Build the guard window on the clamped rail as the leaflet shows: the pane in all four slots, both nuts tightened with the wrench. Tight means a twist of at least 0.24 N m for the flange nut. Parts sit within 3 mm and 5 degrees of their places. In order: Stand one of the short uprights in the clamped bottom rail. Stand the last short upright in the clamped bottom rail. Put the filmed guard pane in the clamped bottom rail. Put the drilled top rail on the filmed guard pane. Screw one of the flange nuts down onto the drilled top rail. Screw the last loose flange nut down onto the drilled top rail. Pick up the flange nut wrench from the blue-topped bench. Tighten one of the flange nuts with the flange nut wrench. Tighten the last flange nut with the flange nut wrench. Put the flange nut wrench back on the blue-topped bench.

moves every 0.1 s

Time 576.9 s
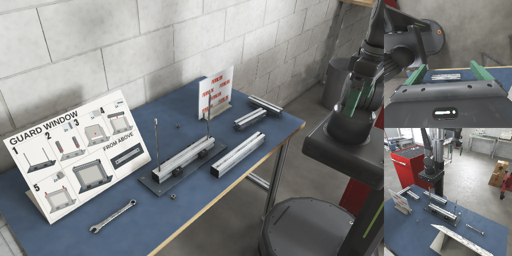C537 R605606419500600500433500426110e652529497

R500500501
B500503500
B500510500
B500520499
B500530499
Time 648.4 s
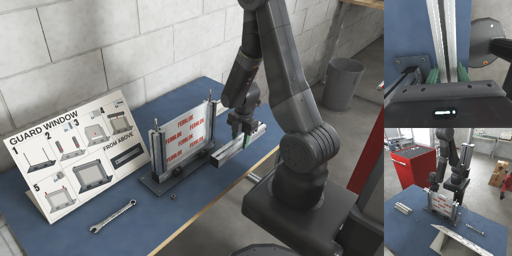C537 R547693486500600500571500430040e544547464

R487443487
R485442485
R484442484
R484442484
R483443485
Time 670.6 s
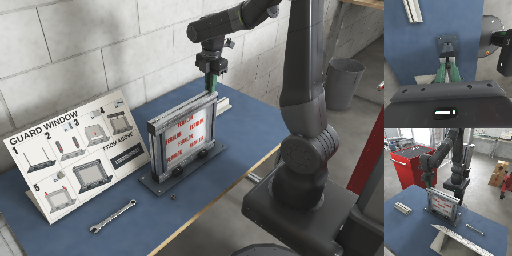C537 R517643501500600500563500422012e559533437

R500500499500556500500
R500500499500555500500
R500500499500555500500
R500500499500556500500
R500500499500556500500
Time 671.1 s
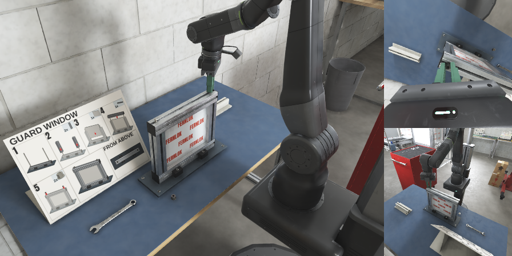C537 R517643501500600500464500407012e559533436

R500500499500555500500
R500500499500555500500
R500500499500555500500
R500500499500555500500
R500500499500556500500
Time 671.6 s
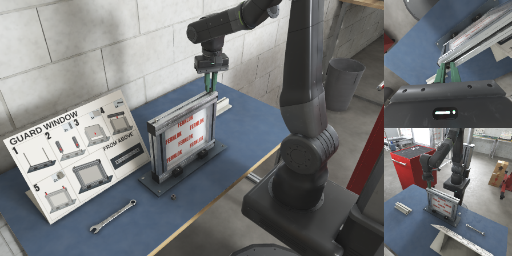C537 R517643501500600500404500474012e559533436

R500500499500556500500
R500500499500555500500
R500500499500555500500
R500500499500556501500
R500500499500556501500
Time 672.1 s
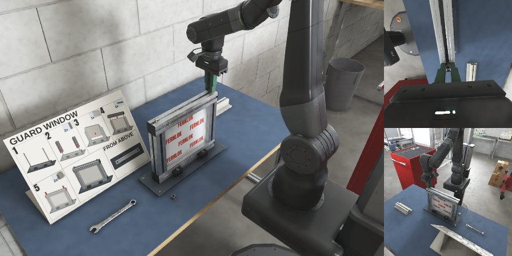C537 R517644501500600500437500578012e559533437

R500500499500555500500
R500500499500555500500
R500500499500554500500
R500500499500550500500
R500500499500542501514
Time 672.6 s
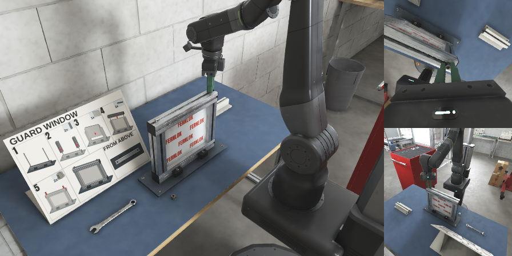C537 R517644501500600500530500596012e559533437

R500500499500525501510
R500500499500509500500
hold
hold
R501499500
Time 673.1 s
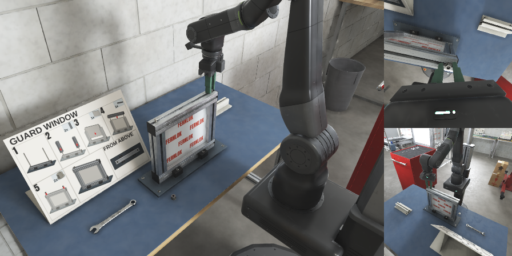C537 R517644501500600500543500590022e559533437

R501499500500497500500
R500499500500483500500
R500499499500467500500
R501500499500455500500
R501500499500448500500
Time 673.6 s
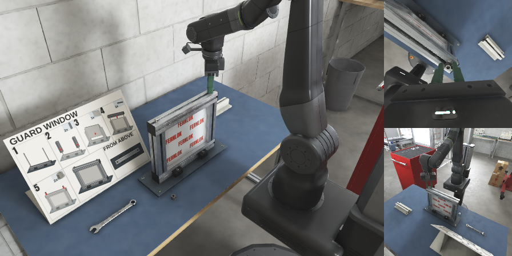C537 R517644501500600500491500600022e559533437

R500499500500445500500
R500499500500445500500
R501500499500445500500
R501500499500445500500
R500499499500444500500
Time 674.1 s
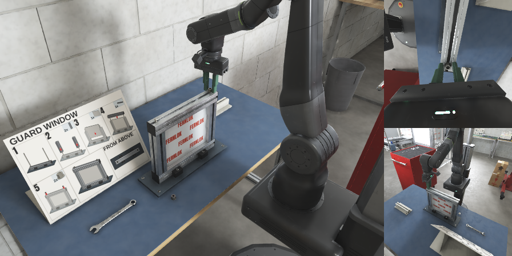C537 R517644501500600500409500542022e559533437

R500499499500444500500
R501500500500445500500
R501500500500445500500
R501499499499445500500
R500499499500445500500
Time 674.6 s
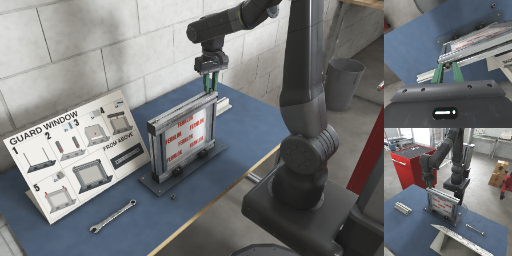C537 R517643501500600500418500443022e559533437

R500500499500445500500
R501500499500444500500
R501499500500444500500
R501499500500445500500
R500500499500445500500
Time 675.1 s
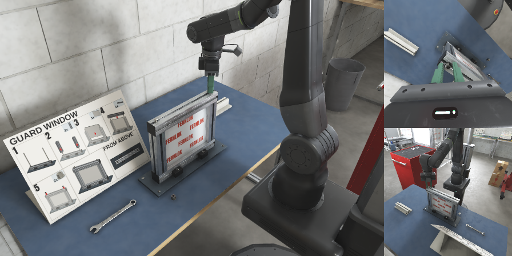C537 R517643501500600500498500400022e559533437

R500500499500445500500
R500499499501445500500
R501499500501444500500
R501499499500444500500
R501500499500446500500
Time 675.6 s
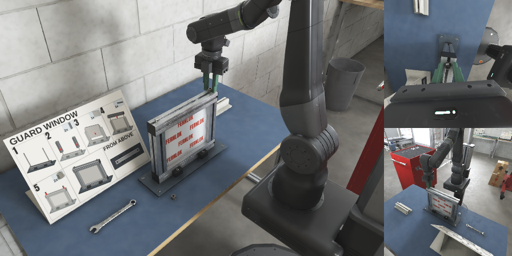C537 R517643501500600500590500457022e559533437

R500500500500451500500
R500500500500459500478
R500499499500475500500
R501499499500489500500
hold
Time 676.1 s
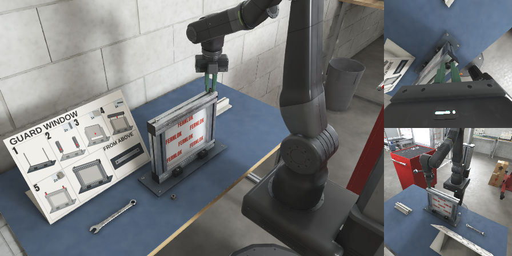C537 R517643501500600500600500508012e559533437

hold
hold
hold
R500500500500517501500
R500500500500536501500
R500500500500547500500
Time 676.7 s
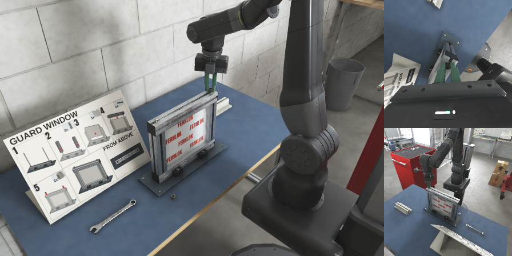C537 R517644501500600500596500473012e559533437

R500500500500553500500
R500500500500555500500
R500500500500555500500
R500500500500555500500
R500500499500555500500
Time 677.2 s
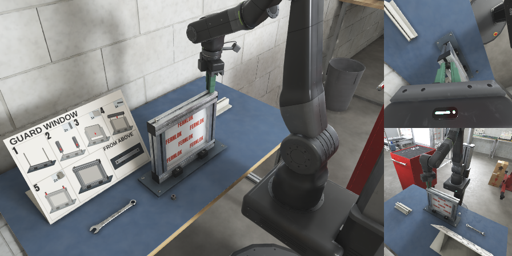C537 R517644501500600500536500407012e559533437

R500500499500556500500
R500500499500556500500
R500500499500555500500
R500500499500555500500
R500500499500555500500
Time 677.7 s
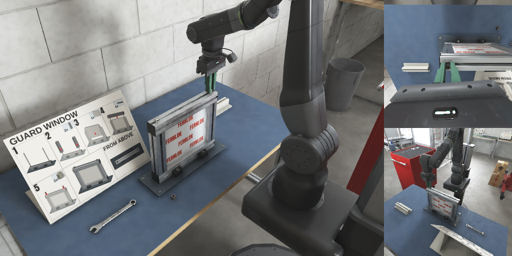C537 R517644501500600500429500429012e559533437

R500500499500555500500
R500500499500556500500
R500500499500556500500
R500500499500555500500
R500500499500555500500
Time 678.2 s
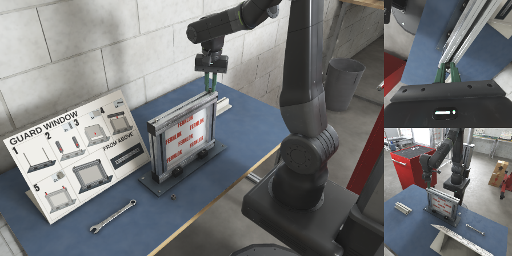C537 R517644501500600500401500515012e559533437

R500500499500555500500
R500500499500556500500
R500500499500556500500
R500500499500555500500
R500500499500555500500
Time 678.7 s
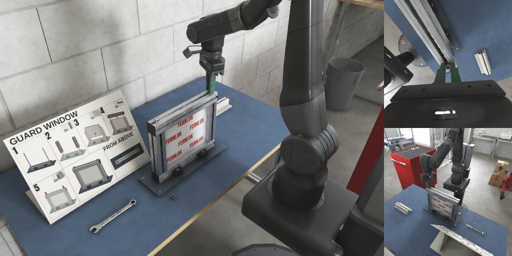C537 R517644501500600500474500596012e559533437

R500500499500555500500
R500500499500550500500
R500500499500542500514
R500500499500525500510
hold
